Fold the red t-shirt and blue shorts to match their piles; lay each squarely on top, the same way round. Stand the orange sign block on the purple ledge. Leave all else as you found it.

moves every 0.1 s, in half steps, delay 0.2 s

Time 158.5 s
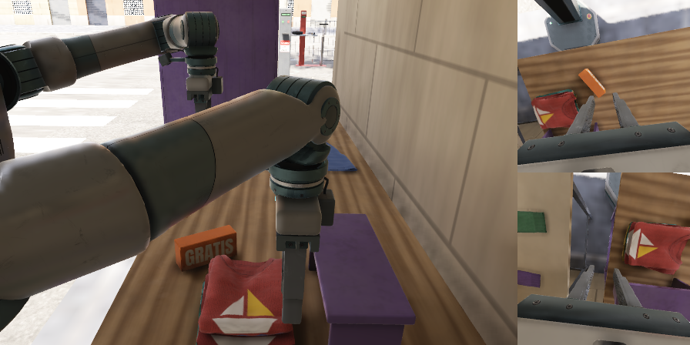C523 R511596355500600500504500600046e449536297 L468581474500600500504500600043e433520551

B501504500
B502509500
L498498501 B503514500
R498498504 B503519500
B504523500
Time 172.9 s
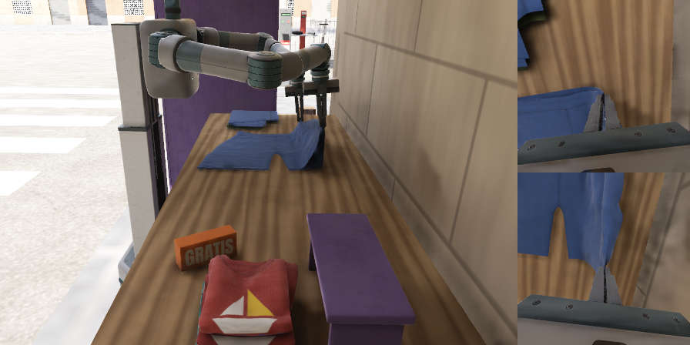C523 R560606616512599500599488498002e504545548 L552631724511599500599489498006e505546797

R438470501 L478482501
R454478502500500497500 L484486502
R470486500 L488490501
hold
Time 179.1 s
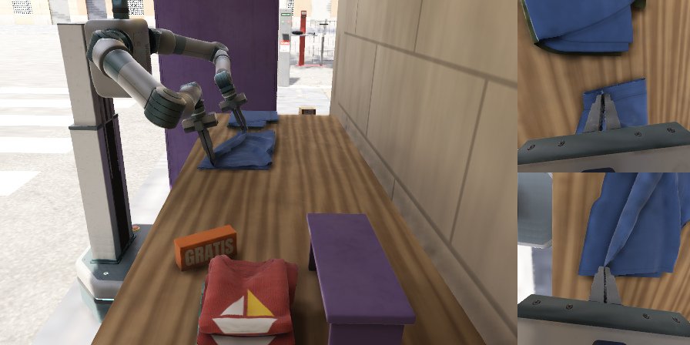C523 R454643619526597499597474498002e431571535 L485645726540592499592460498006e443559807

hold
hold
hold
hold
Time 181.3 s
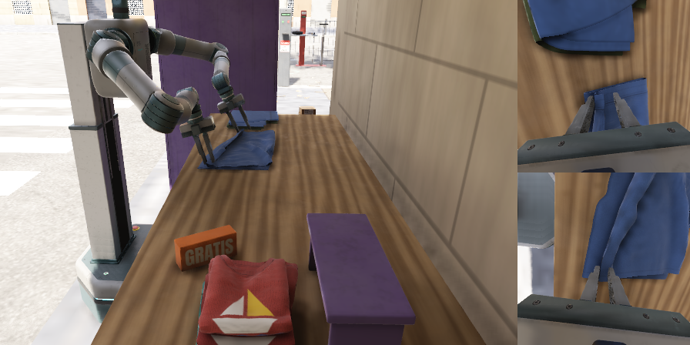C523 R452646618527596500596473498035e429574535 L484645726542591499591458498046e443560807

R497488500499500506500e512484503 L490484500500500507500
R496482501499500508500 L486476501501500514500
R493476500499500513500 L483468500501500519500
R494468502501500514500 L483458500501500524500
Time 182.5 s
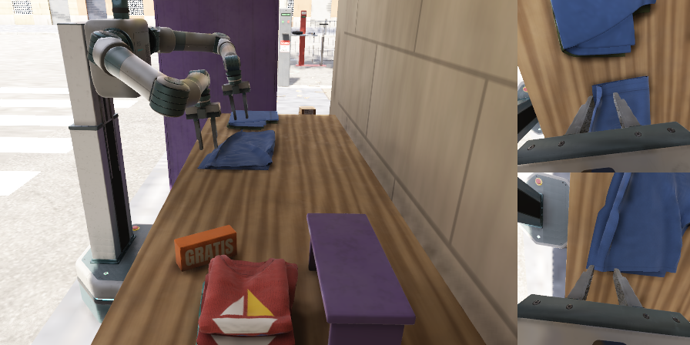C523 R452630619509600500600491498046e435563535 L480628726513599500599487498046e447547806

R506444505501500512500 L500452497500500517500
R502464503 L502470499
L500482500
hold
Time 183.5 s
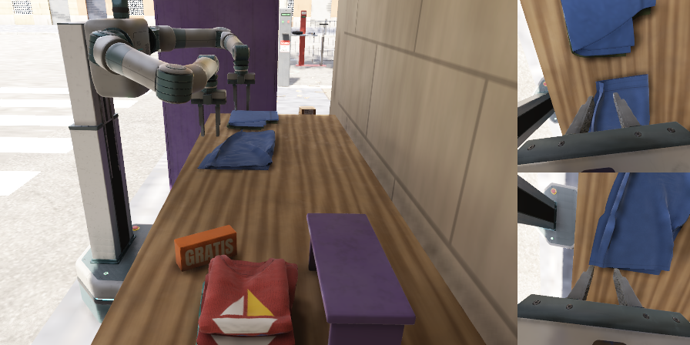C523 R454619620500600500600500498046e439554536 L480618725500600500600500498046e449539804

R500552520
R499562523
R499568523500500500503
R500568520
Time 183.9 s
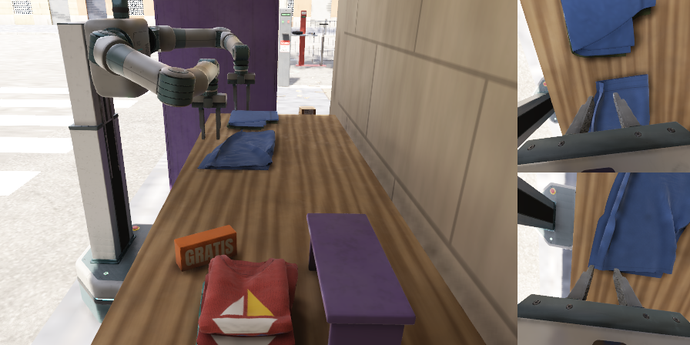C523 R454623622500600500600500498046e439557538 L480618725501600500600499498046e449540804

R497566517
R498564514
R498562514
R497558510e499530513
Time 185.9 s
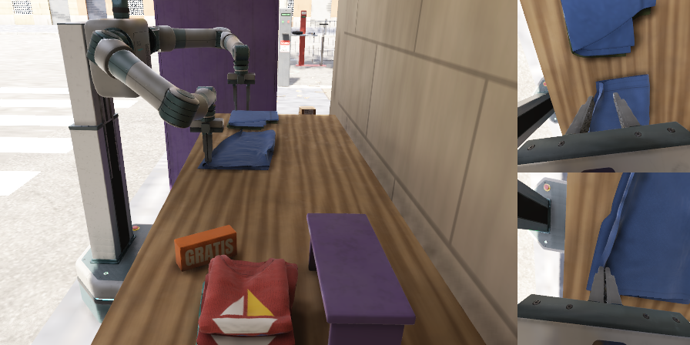C523 R449648628500600500600500498002e439573544 L480618725500600500600500498046e449540804

R497498500
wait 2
R496496501
R493494500
R488490501
R487490502
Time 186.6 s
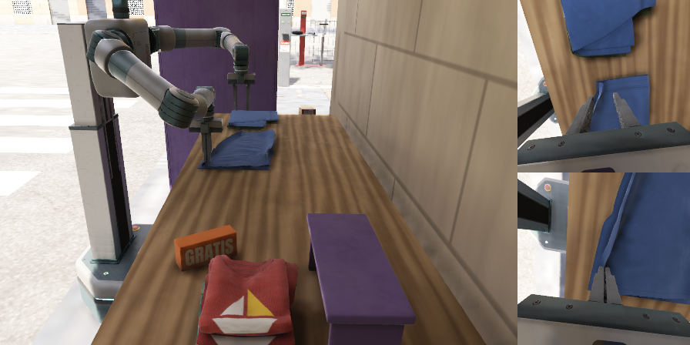C523 R448648627500600500600500498002e439573544 L480618725500600500600500498046e449540804

R484490502
R482494503
R481498504
R481502504
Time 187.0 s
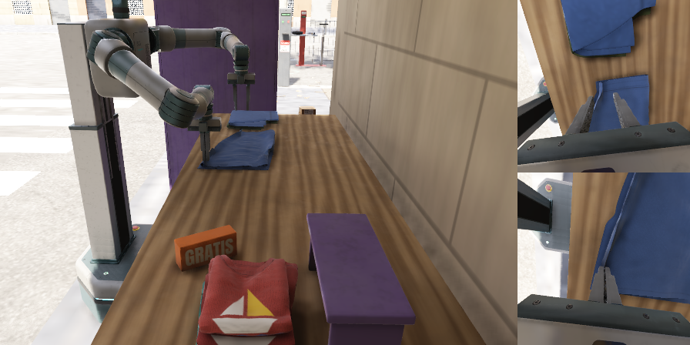C523 R447647628500600500600500498002e439573544 L480618725500600500600499498046e449540804

R481504504
R485504503
R488504501
hold
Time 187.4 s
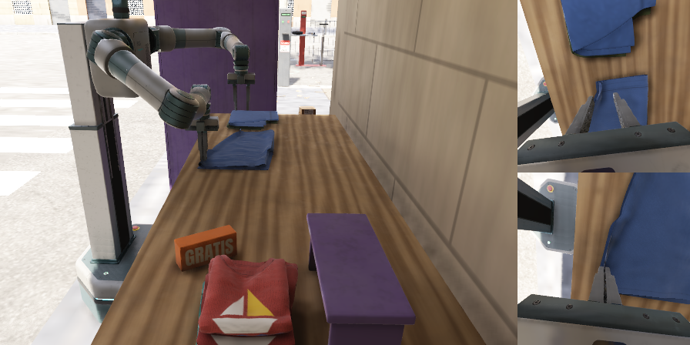C523 R444647628500600500600500498002e439574544 L480618725501600500600499498046e449540804

hold
hold
hold
hold
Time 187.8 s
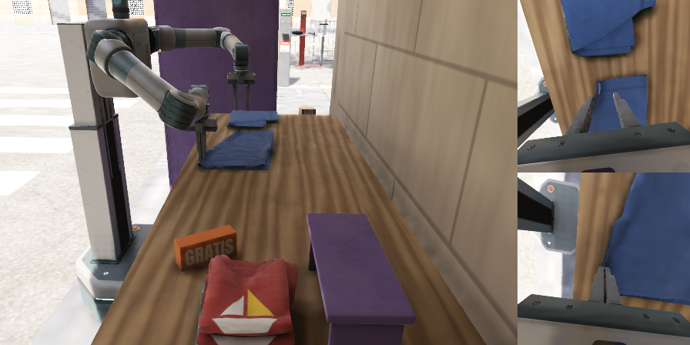C523 R443648629500600500600500498002e439575544 L480618725500600500600500498046e449540804

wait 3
R498496501500500500510 L504498499500502500500
R498494501500500500518 L510496500500506500500
R498492501 L521494502500510500500
R499492498502500499510 L527492503500516500500
R499492498 L535492504500520500500
R499492498 L541492505499522498500
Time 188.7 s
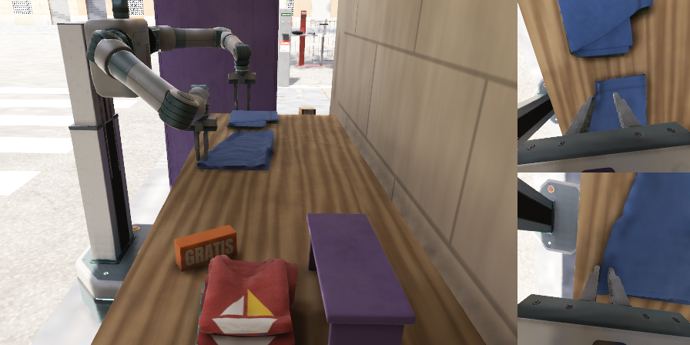C523 R443647629500600500600500498030e439574544 L482618725500600500600500495046e450539803

R498488501 L548492504497526500500
R498484501 L552492504497530500500
R500476503 L555494504497534500500
R501468504499502498503 L556494506499536498500
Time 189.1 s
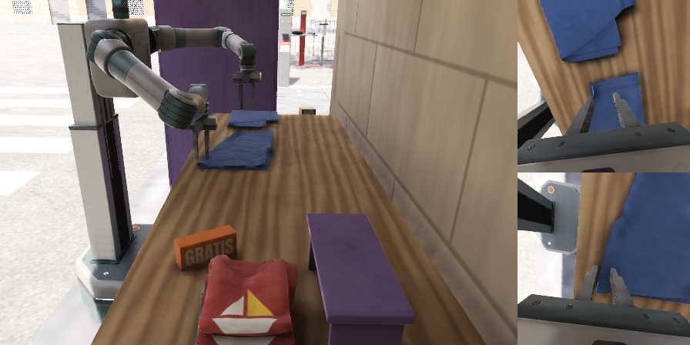C523 R443646629500600500600500498030e439574544 L489617726500600499598500482046e451539802

R503460510499512498500 L554496505498538497500
R506452518499522498500 L552498504498538497500
R509448528499530498500 L550500503496538498500e516498481
R511446539500536497500e541482542 L547502503497538500503
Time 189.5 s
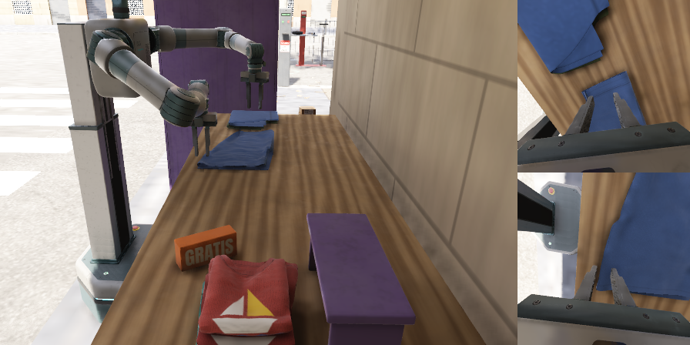C523 R443642629501600500600499496033e440572545 L497617727500600498594499466046e452539800

R518444551500540497500 L542504504497540500500
R522446561499542496504 L538506502498540497500
R526450573499544496500 L533508501498540497500
R528454581499542496500 L530510500498538497500
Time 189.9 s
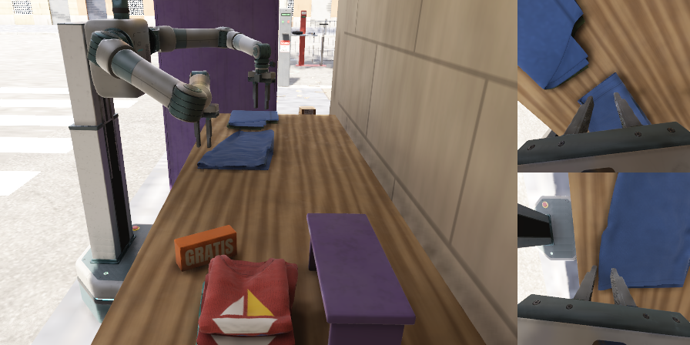C523 R446633636502600500597498476033e448569553 L506617728499600496583498444049e455539797

R531458589499544496500e562482594 L527510500497538500500
R533462595500542497503e564458600 L524512499497538500500
R536468600501544494500e560456605 L522514499497538500500
R537472604501544494500 L519516496498540497500
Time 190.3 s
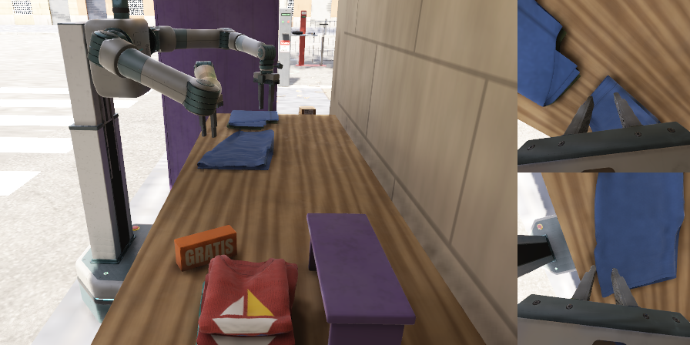C523 R450626649504600498588496454040e458566568 L511619728499600495569497428049e456540795

R538478609501544494500e547466614 L516516498498540497500
R541482614502542496503e541464614 L514516495498540497500
R543488615502542496500e534470614 L512516496497538500500
R544494617502542496500e525484615 L509518496497538500500
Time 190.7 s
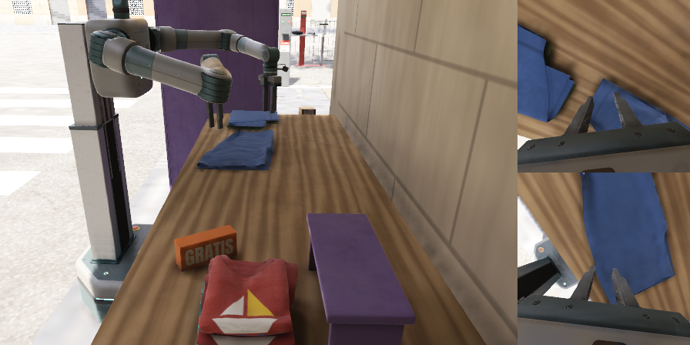C523 R457622665506600497575494434043e466560586 L514622728498600493552495415049e457542794

R544500617501544494500 L506520495497538500500
R543504615501544494503 L502522493497538500500
R541510616501544494500 L500522493497540500500
R540516615501542494500 L498522494499540498503
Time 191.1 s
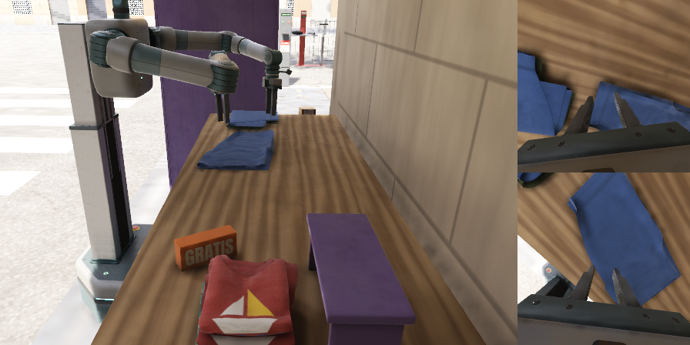C523 R464621684506600496557493418046e469558605 L516625727497600492533494406049e458544792

R540522612501542494500 L496524495498540497500
R539526608501542494504 L494524495498538497500
R538532602501542494500 L494524495497532500500
R533536595501542494500 L492522493497526500500
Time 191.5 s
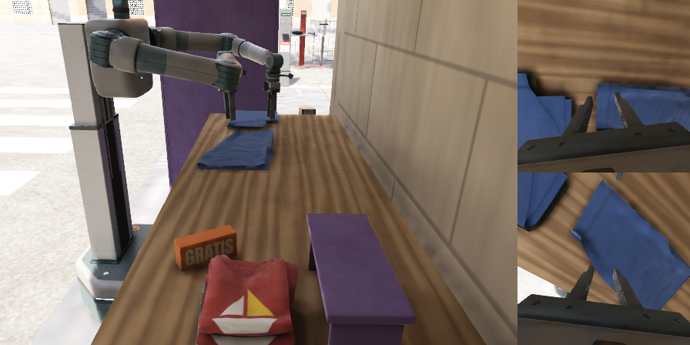C523 R469623700507600494539491408046e469559619 L516629727496600492515493401052e459546791

R529540583502538493500 L492520493
R525538571502534493500 L491518494500510500500
R520536557502530496500 L492516496
R516532545502526496500 L494512495
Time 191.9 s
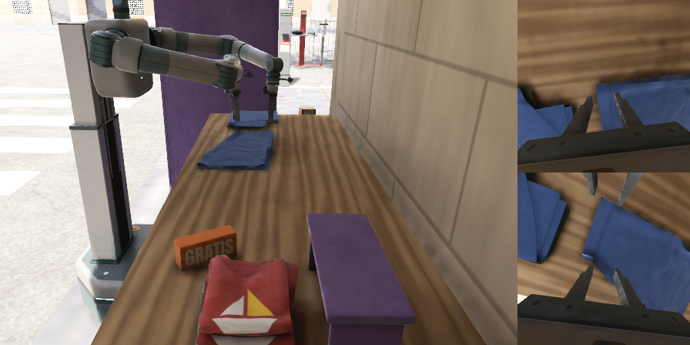C523 R476630717508599492515491402050e465563639 L515633726495599491499491400052e459549790

R512528533502520496500 L494510495
R508520524500514497500 L495506496
R502512513500508497500
hold
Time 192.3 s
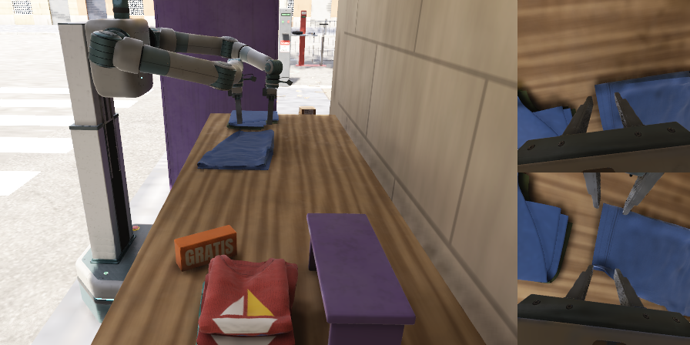C523 R478635725508599491501491400050e462565647 L514635726494599491497491400052e459550790

R498502501502502499500
hold
R499498498
hold
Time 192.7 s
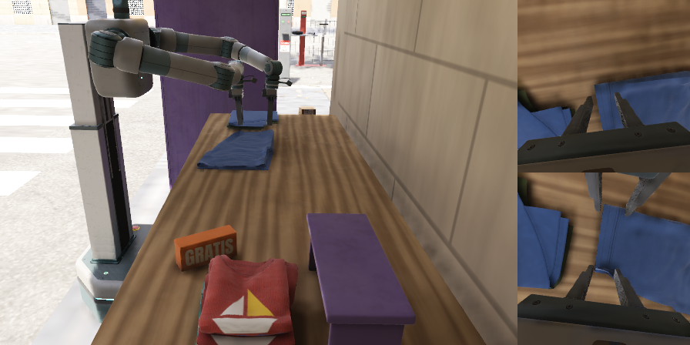C523 R479636726509599491498491400050e461565648 L514636726494599491497491400052e459551790

hold
hold
L498498497
R498496497
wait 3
R499504498 L496504498
R502512499 L498512497e504506492
R506524498499500498500 L499524498e504508492
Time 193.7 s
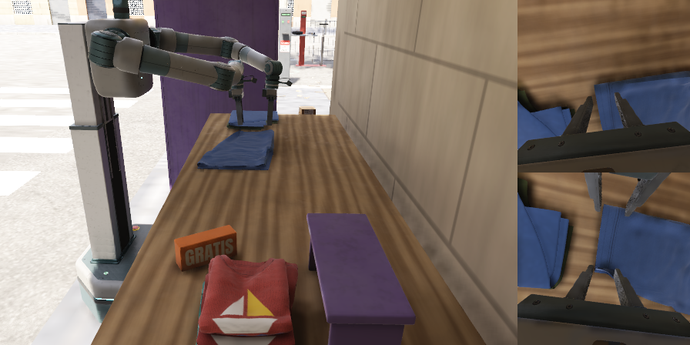C523 R479636726509599491498491400050e461565648 L514636725494599491497491400052e459551790

R509532498 L500532497
R510536500500502497500 L500536497
R510536500 L499536498500502500500
R507534500500502497500 L499534498501502502500
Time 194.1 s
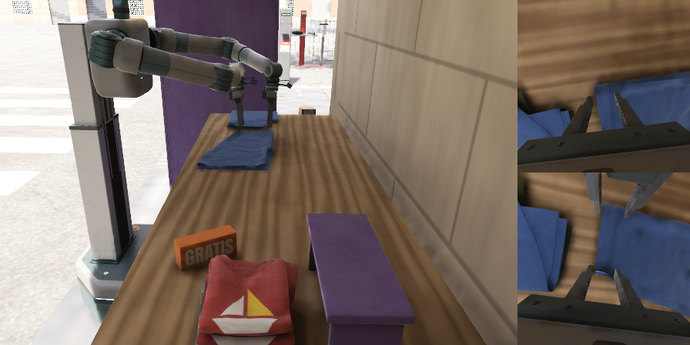C523 R480640726509599491498491400050e461568648 L514640725494599491497491400052e460552789

R504532499500500497500 L499532498
R503530500499500496500 L499530498
R503526498 L499528498
R502522499 L499522498498502501500
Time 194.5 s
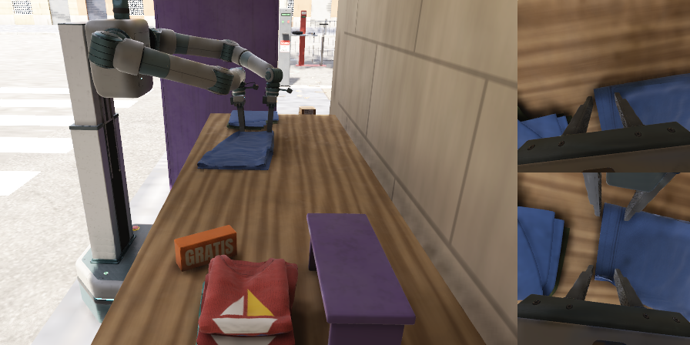C523 R481646726510599491497491400050e459570649 L515646725493599492496491400052e460555787

R500516497500502497500 L499516498
hold
hold
hold
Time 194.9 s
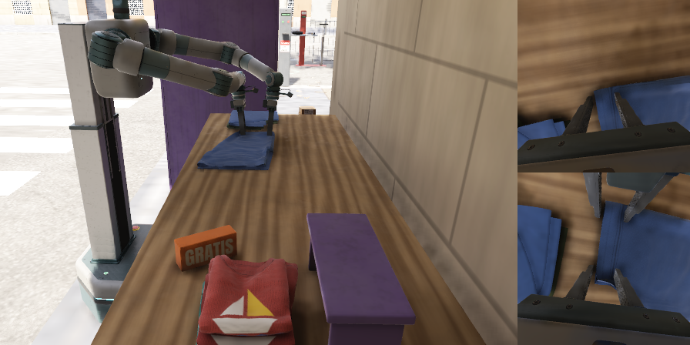C523 R482649726512599490496491401050e459572650 L515650725493599491496491401052e460557787

hold
R499500498 L497500500
R499500498500500500495 L497500500502500499493
R498500497 L498500497500500500500
R498498494497500500494 L497500492497500500488
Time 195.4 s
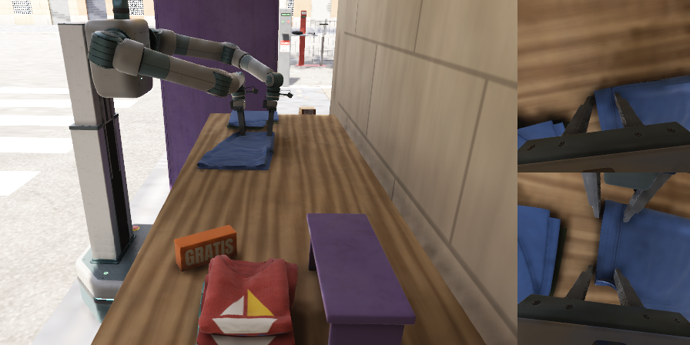C523 R482650726512599490496491401046e459572650 L515650725493599491496491401052e460557787

R497500492496500501500 L497500492496500501500
R498500491494500499492 L497500492496500501492
R497500490493500500500 L496500491493500500500
R497500490494500499495 L498500491493500500495
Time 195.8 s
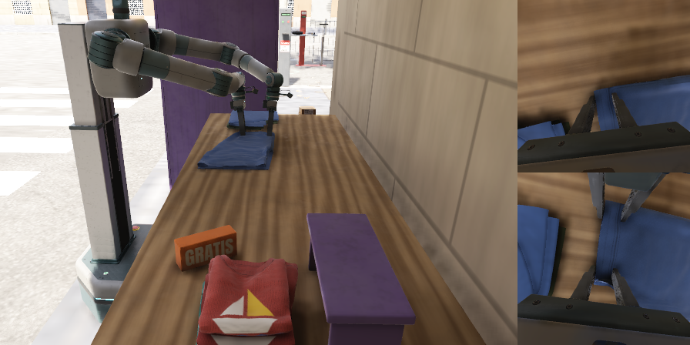C523 R482650726512599488496489401032e458572650 L515650724493599489496489401032e460558787

R497500490493500500500 L497500490
R497500490494500499493 L498500491496500501493
R497500490494500502500 L497500490496500501500
R497500490494500502494 L498500491493500500495
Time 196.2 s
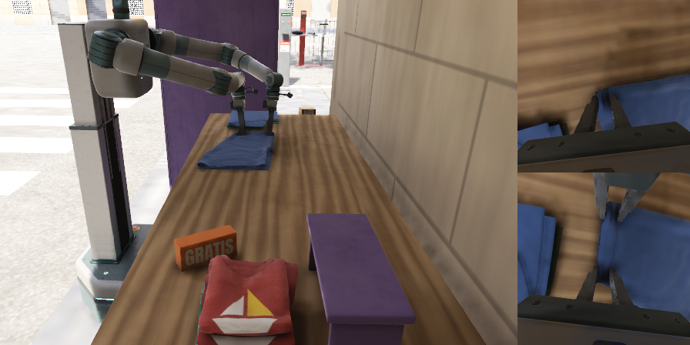C523 R482650725512598485496486401021e458571651 L514650723493599486496486401021e459558788

R497500490494500502500 L498500491
R497500490494500499494 L498500491494500499494
R497500490 L498500491
R497500490497500500494 L498500491497500500496
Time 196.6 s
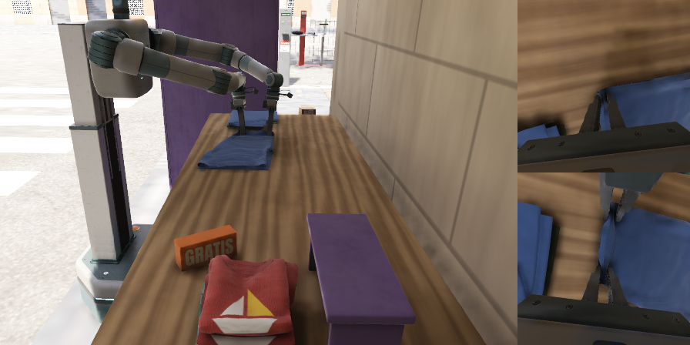C523 R482649723511598482496482402013e458571653 L514649722492598482496482402011e459559788

R497500490 L498500491
hold
R497502492 L498500494
L499500496
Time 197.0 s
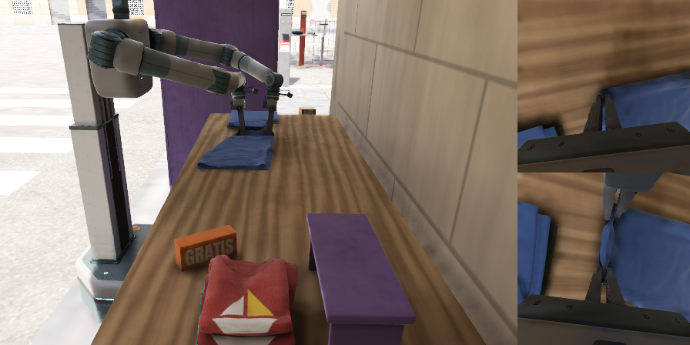C523 R482649722512597480496481402009e458570653 L514649721492598481496481402007e459560788

R496502495500500500495
hold
hold
hold
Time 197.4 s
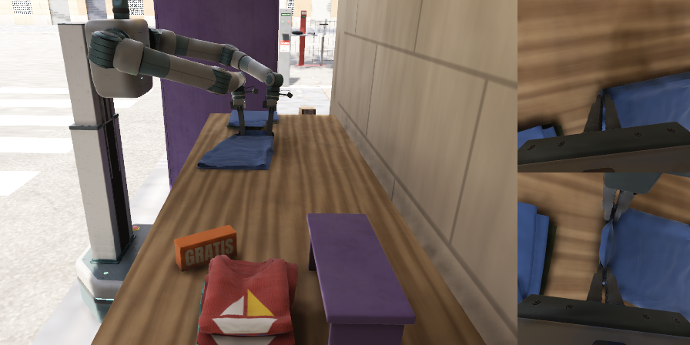C523 R482649722512597480495481402006e458570652 L514649721492598481496481402007e459560788

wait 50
R496492495503500500500 L500488497502500499500
R498480494 L499476496
R497466492507500500500 L500460493506500498500
R497454492507498500500 L500450493507498500500e511468492
R496446491510498500500 L498444491509498498500
R496442488510500500500 L497442490510500500500
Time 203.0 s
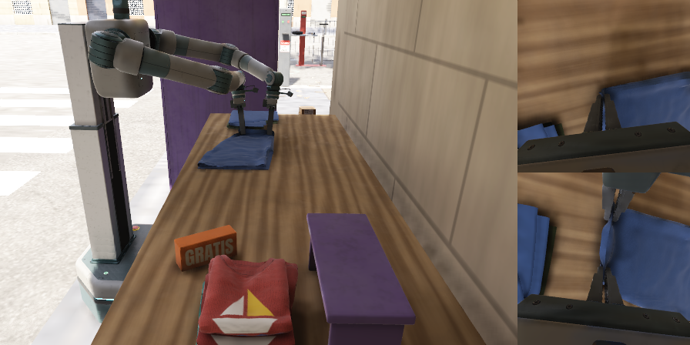C523 R482646721512598482495482402006e460569649 L514646720492598483496482402006e459557788

R496442488510500500500 L498442487510500500500
R498444484510500500500 L498444484510500500500
R497450485 L498450484509500498500
R498460484506500501500 L497460485
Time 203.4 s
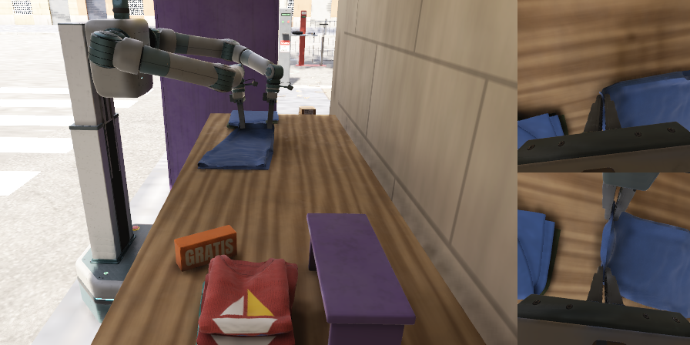C523 R482638720512598487496488401005e463565643 L514637719492599488496487401006e462551786

R497472490 L497472490504500499500
hold
hold
hold
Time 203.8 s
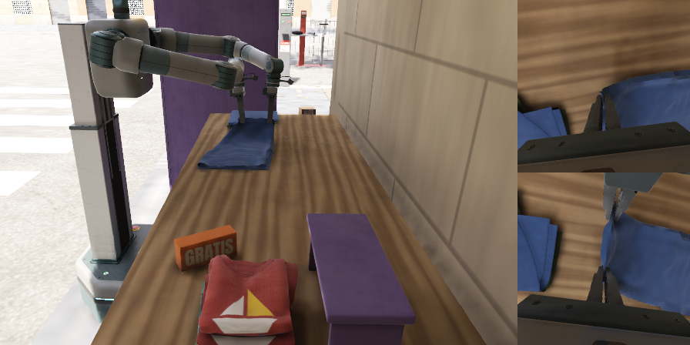C523 R482632718512599490496491401005e465563640 L514632717493599491496491401006e463548785

hold
R496490495502500499500 L498490494502500499500
R497480490504500499500 L497480490
R496464481507500500500 L499464481504500499500
R497452472507500500500 L497450472507500500500
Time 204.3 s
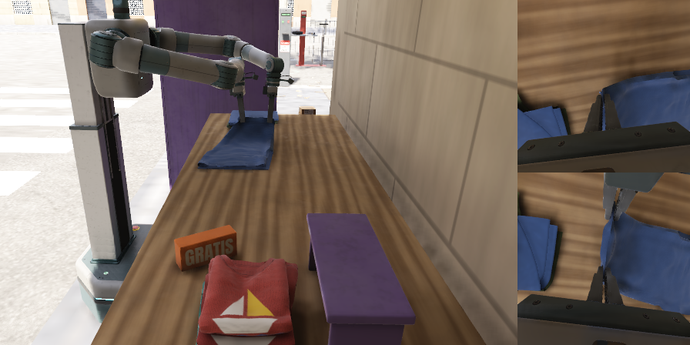C523 R482631718512599491496491400005e465562639 L514631716493599492496491400006e463548784

R496442464507500500500 L497442462510500500500e522464462
R496438458508500501500 L496438458510500500500e526458454
R494438452510500500500 L496438454510500500500e524458452
R495438449510500500500 L495438449510500500500
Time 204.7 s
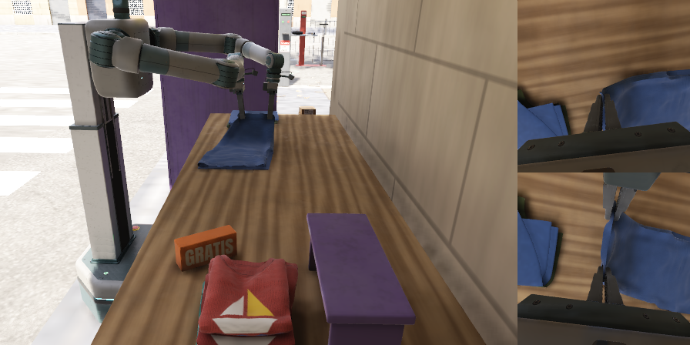C523 R482624714513599494496495400005e467559631 L514624712493600495496495400006e466543780

R494440445510500500500 L497440445510500497500
R495442442510500500500 L495442442510500497500
R494448438508500501500 L494446438509500498500
R494450435510500500500 L494448435510500500500
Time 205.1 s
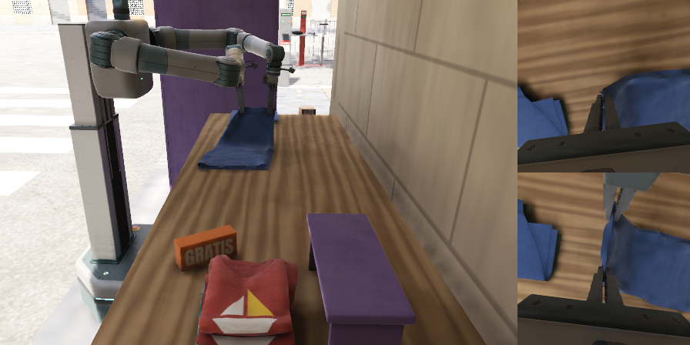C523 R482615706513599500496500400005e470556620 L514615705493600500496500400006e469537772

R496454434508500501500 L496454434510500500500
R494460435508500501500 L494460435510500500500
R494468445507500500500 L496468444
R494476458 L495476456506500498500
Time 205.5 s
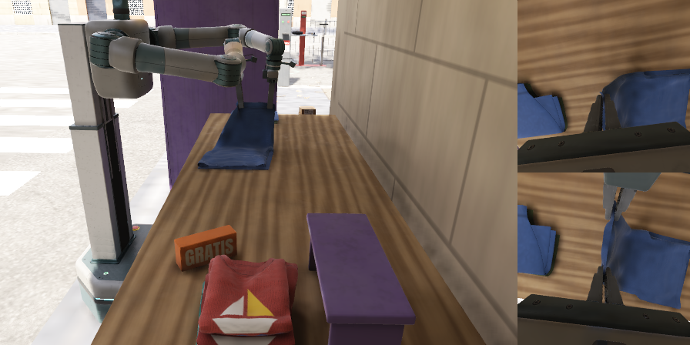C523 R481607696512599505496506400005e470554607 L514607695493600506496505400006e473533761

R495486474 L497484475
hold
hold
hold
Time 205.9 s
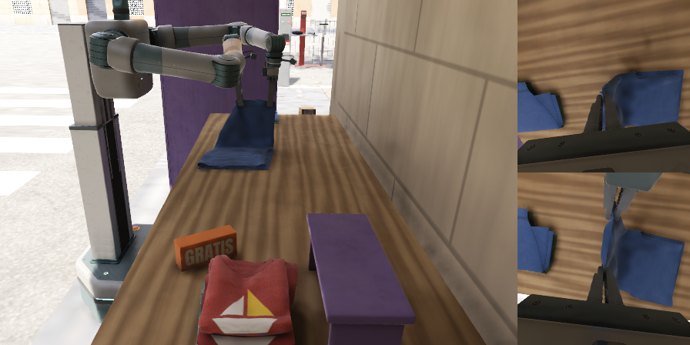C523 R481604689513599508496508400005e470553602 L513604688493599509496508400006e474531756

hold
hold
B500497500
B500487500
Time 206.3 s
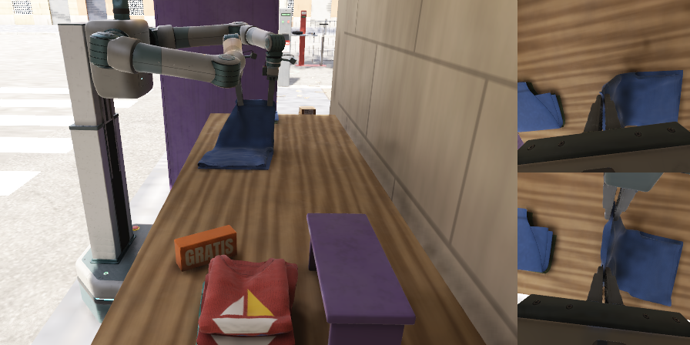C523 R481604689513599508496508400005e470553601 L513604688494599509496509400006e474531755

L498498497 B500472501
B500457501
B500446500
B500440500
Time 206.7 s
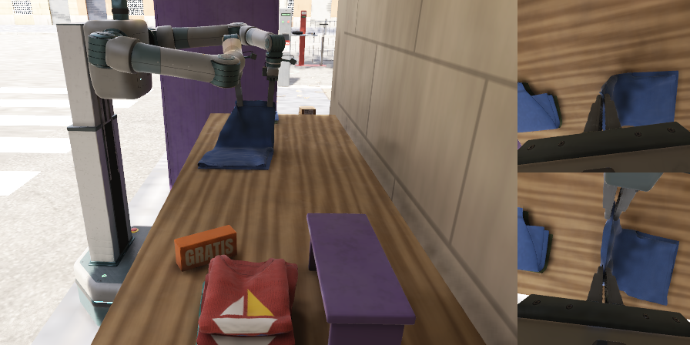C523 R480604680513599507496507400005e469553591 L513604680494599508496508400006e474531745

B501438501
B501440501
R498498507500500500500 B500446501
B500455500
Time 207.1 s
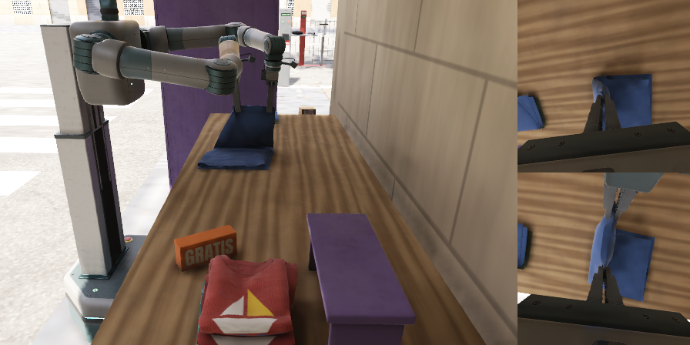C523 R479604656513599508496509400005e469553572 L512603655494599509496509400006e473531726

B500467500
B500482500
hold
hold
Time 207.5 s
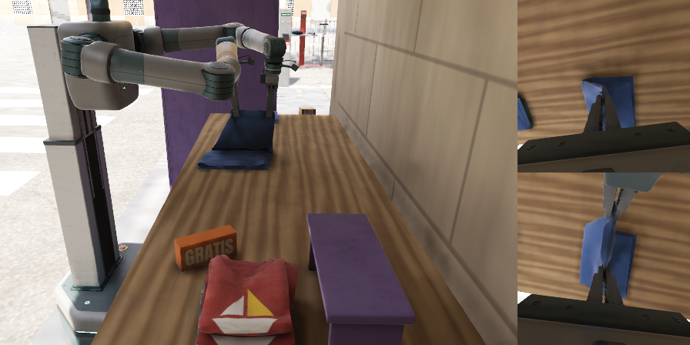C523 R479604639513599509496509400005e468553553 L511603638494599509497509400006e472531707

hold
hold
hold
hold
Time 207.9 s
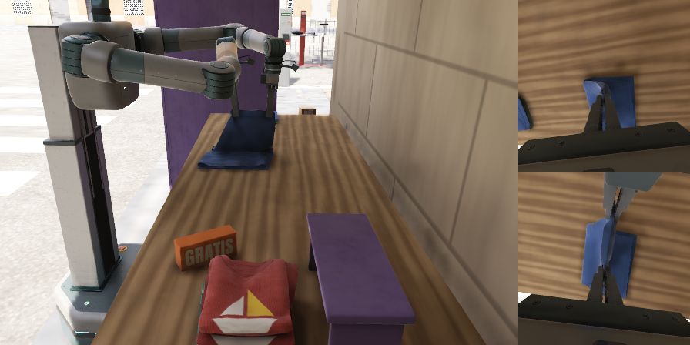C523 R479604641513599507496508400005e468553552 L511604640494599509497508400006e472531706

hold
hold
hold
hold
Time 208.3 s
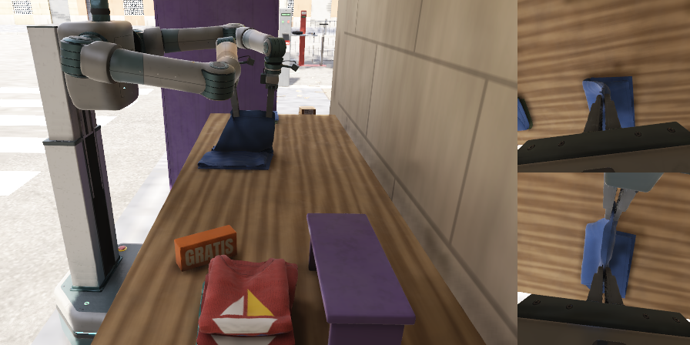C523 R479604639513599508496509400005e468553551 L511604638494599509497509400006e472531706

hold
hold
hold
hold
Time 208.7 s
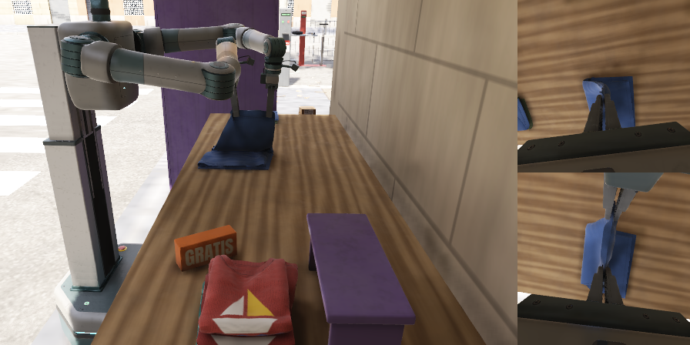C523 R479604640513599508496508400005e468553551 L511604639494599509497509400006e472531706

hold
R498498497 L498498497
R497498492503500500500 L498498491
R497500485504500499500 L497500482503502500500
R495504474507500500500 L496506471507502500500
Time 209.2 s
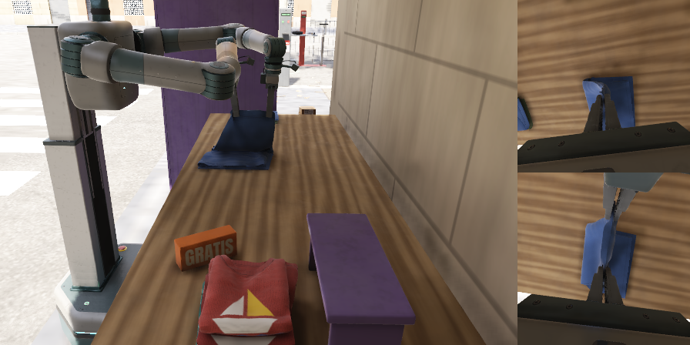C523 R479604640513599508496508400005e468553551 L511604639494599509497509400006e472531706

R496512461507500500500 L496512461510502500500
R495520449510500500500 L496522451512500499500
R495528442513500501500 L496528444512500499500
R492536439514500499500 L495536439513500498500
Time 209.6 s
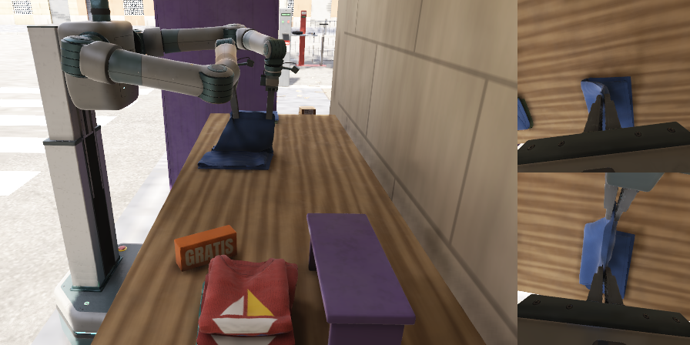C523 R479605635513598512496512401005e466556544 L511605633493599513496513401006e473532698

R494540438514500499500 L495540436513500498500
R493544440514500499500 L495544439515500497500
R495548442514500499500 L495546442516500498500
R494550448514500499500 L494550448516500498500e498526402
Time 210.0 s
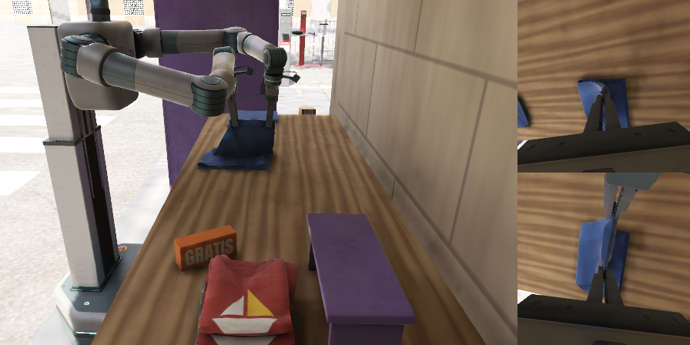C523 R478612625513597519496520402005e462563530 L511612624494598520496520402006e475535685

R494552452514500499500 L496552451513500498500
R495554456514500499500 L497554455513500498500
R495558459516500501500 L496556461513500498500
R496560464516500501500 L496560464515500497500
